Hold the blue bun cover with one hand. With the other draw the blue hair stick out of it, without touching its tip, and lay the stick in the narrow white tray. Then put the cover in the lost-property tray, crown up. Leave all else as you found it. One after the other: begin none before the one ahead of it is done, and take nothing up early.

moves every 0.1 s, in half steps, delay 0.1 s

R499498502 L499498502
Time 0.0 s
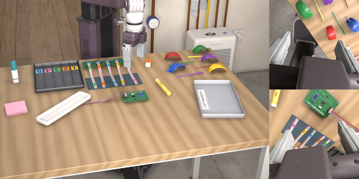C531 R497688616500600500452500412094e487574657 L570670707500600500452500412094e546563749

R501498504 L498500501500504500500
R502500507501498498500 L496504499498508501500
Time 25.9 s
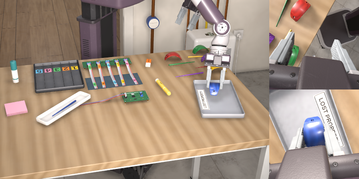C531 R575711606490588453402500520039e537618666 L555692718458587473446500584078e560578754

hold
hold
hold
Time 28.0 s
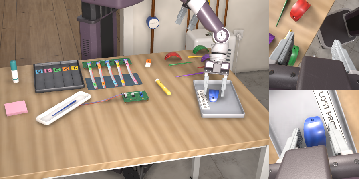C531 R576719606490588454402499520056e537626666 L555692718458586473446500584078e560578754

R498484501
R499470502
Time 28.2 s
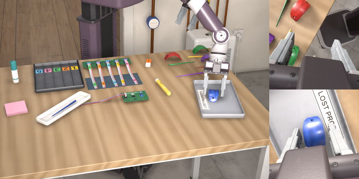C531 R575720606490588455402499520056e537626666 L555692718458586473446500584078e560578754

R497456503
R496446505500500500506
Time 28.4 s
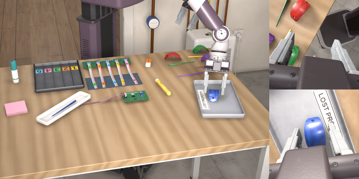C531 R575717606490588454402499520056e537623666 L555692718458586473446500584078e560578754

R488442511
R479444521500502500519
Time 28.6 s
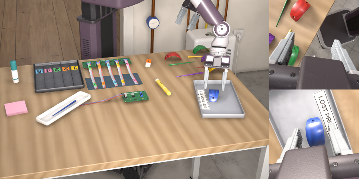C531 R575712606490588454402499520056e537617666 L555692718458586473446500584078e560578754

R469446535
R461448543500500500505
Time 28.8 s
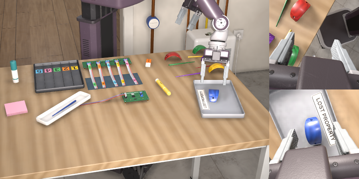C531 R573706608490588454402500520075e537609666 L555692718458586473446500584078e560578754

R466458538
R476472526
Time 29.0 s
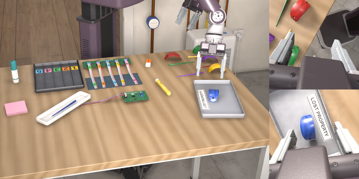C531 R570701612491588454402500520080e536600668 L555692718458586473446500584078e560578753

R486486513
R495494505
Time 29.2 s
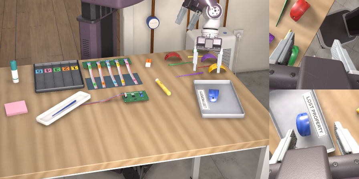C531 R567697615491588454402500520080e535595669 L555692718458586473446500584078e560578753

hold
hold
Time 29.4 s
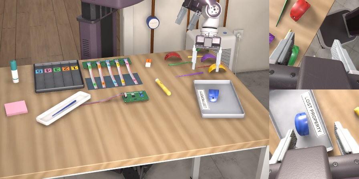C531 R567697615491588454402500520080e534594670 L555692718458586473446500584078e560578753

hold
hold
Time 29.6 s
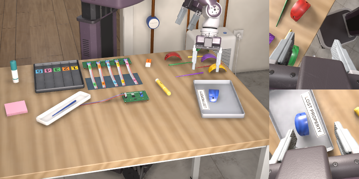C531 R567697615490588454402500520080e534594670 L555692717458586473446500584078e560578754

hold
hold
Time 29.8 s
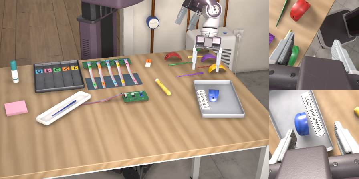C531 R567697615490588454402500520080e534594670 L555692718458586473446500584078e560578754

hold
hold
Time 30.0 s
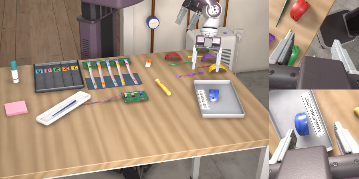C531 R567697615490588454402500520080e534594670 L555692718458586473446500584078e560578754

hold
hold
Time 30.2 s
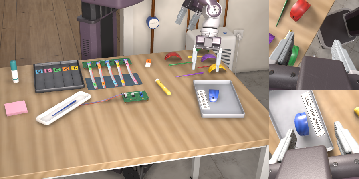C531 R567697615490588454402500520080e534594670 L555692718458586473446500584078e560578754

done
